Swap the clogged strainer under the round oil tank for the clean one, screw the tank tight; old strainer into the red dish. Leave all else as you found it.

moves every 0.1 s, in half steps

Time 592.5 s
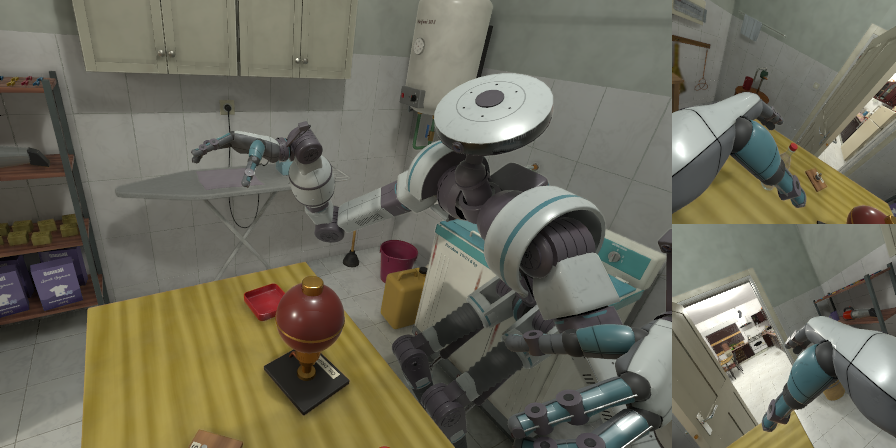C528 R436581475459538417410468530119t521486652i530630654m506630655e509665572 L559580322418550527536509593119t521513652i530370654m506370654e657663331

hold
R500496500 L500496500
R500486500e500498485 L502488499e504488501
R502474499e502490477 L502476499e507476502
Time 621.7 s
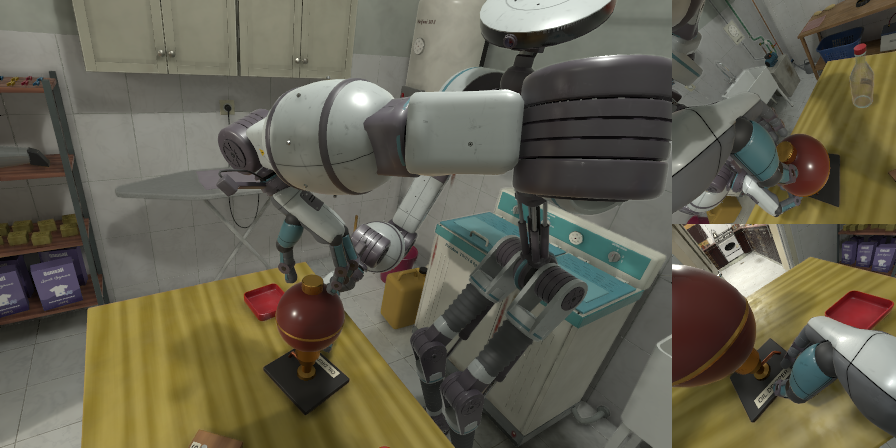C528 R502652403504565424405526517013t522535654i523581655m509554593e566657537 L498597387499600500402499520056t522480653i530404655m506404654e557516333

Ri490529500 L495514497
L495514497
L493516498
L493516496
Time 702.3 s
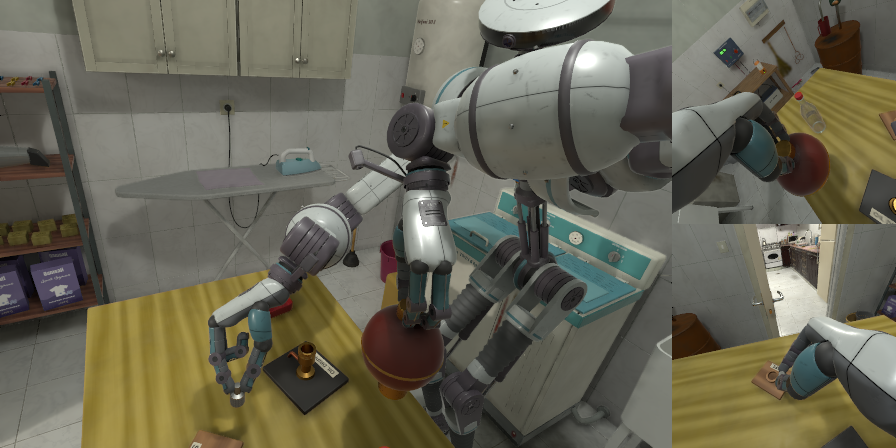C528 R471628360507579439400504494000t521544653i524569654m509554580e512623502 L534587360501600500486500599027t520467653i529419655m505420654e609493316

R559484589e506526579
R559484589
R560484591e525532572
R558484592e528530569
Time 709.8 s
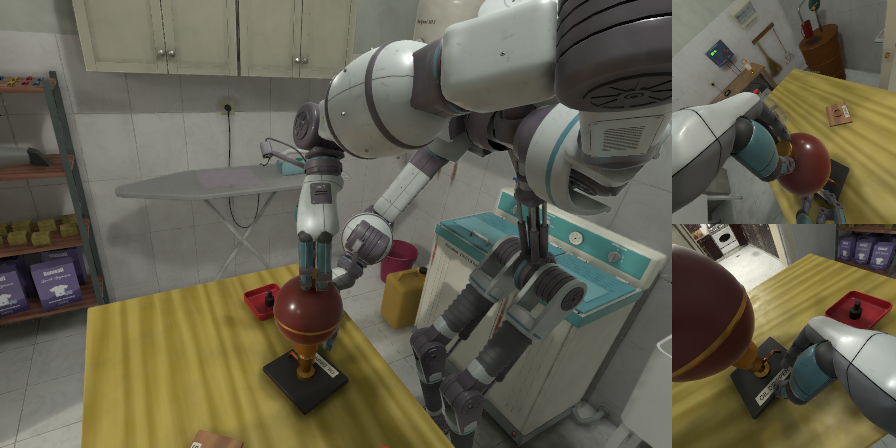C528 R502651403507567426406529518012t521535653i523581655m509554593e546649543 L497594388501600501486499599027t521467653i531419655m506420655e562494338

hold
hold
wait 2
L498496501
hold
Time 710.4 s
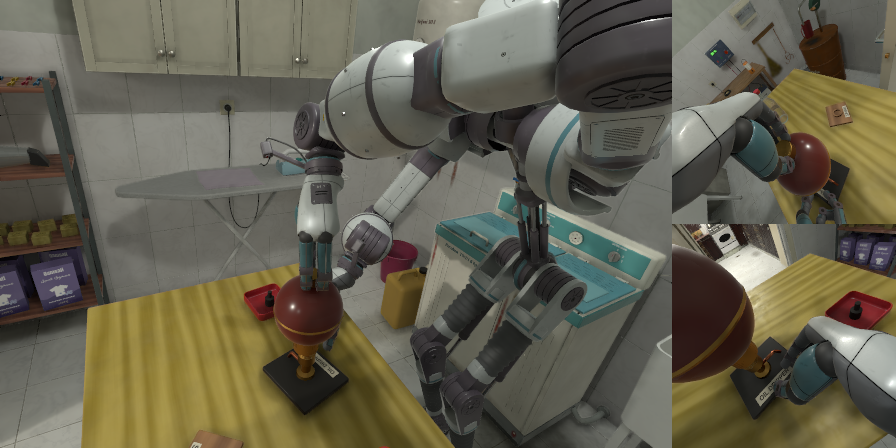C528 R502651403507567426406529518012t521535653i523581655m509554593e546649544 L497594388501600501486499599027t521467653i531419655m506420655e562494338

hold
hold
L504498499
L506498498
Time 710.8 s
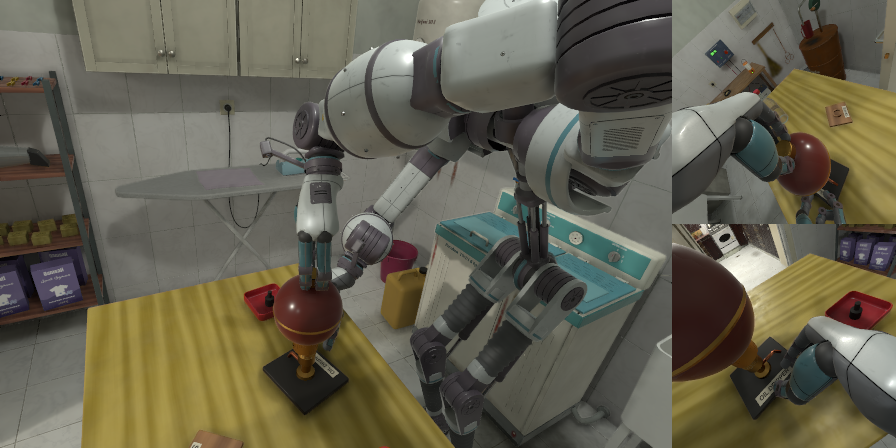C528 R502651403507567426406529518012t521535653i523581655m509554593e546649544 L496594388501600501486499599027t521467653i531419655m506420655e562494338

L506500498
L502502499
L500504500500504500500
L500506500500508500500
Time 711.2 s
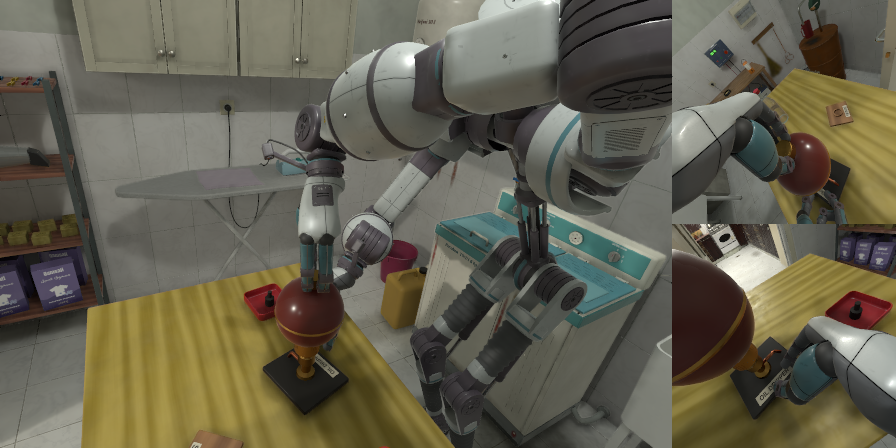C528 R502651403507567426406529518012t521535653i523581655m509554593e546649544 L497595387501600501487499599027t521467653i531419655m506420655e563494338

L502504501500516500500
L502504501500522500500
L500502500500530500500e515508485
L502504499500536500500e521526471
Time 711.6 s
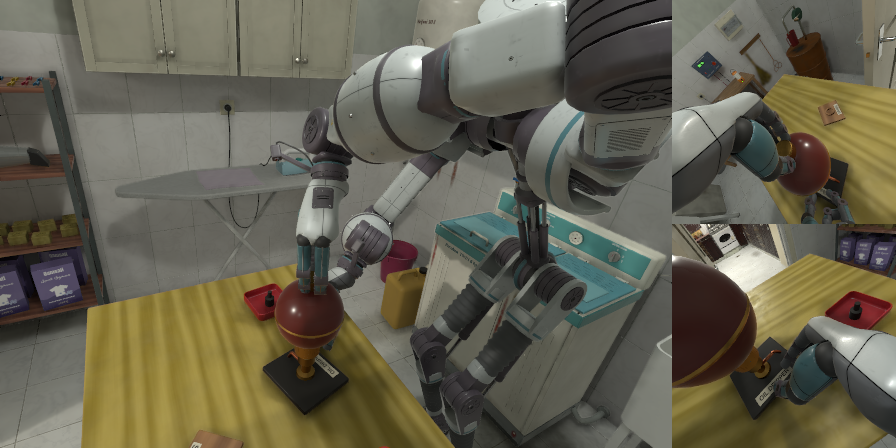C528 R502651403507567426406529518012t521535653i523581655m509554593e546648544 L497596388501600500502500600027t522467653i531420655m506421654e564495336

L502504499500538500500e525536464
L502504499502536499500
L502502499502524499500
hold
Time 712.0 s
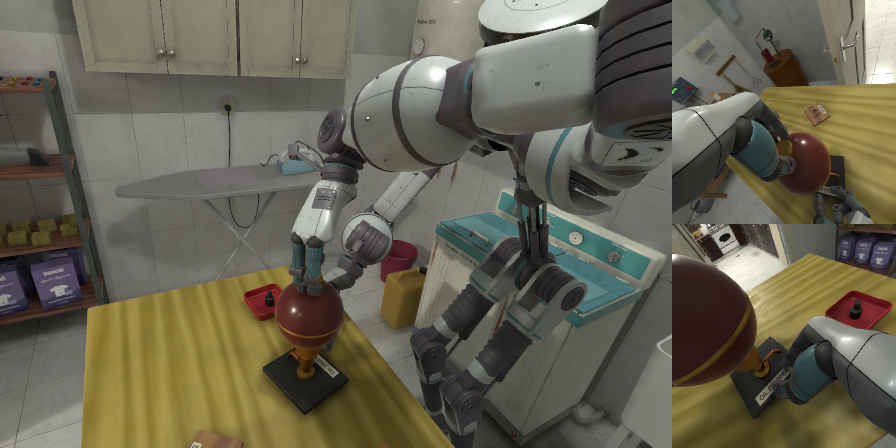C528 R502651403507567426406529518012t521535653i523581655m509554593e546649544 L497596388501600500524499597027t522468653i531420655m506421654e569499331

hold
R500502500 L502504499500500500500
R499508498
R499514498
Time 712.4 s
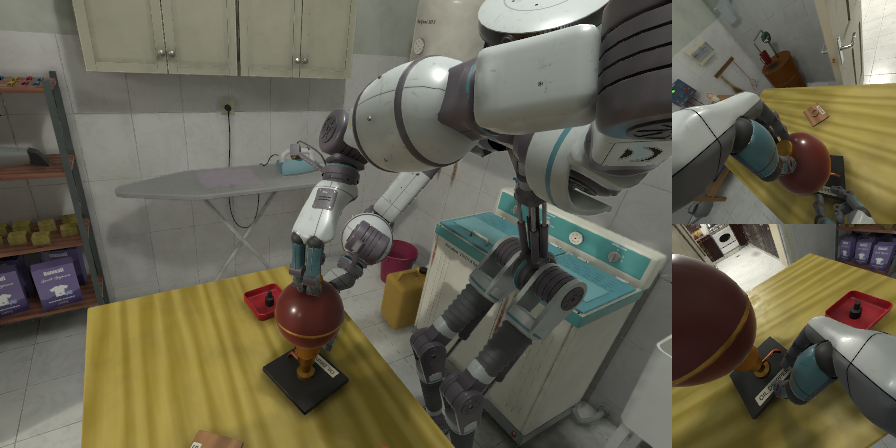C528 R502651403507567426406529518012t521535653i523581655m509554593e546649544 L497596388501600500526500597027t523467653i531420655m506421654e569499331

R500512500
R502510499499500498500
R502508499i499503501
hold
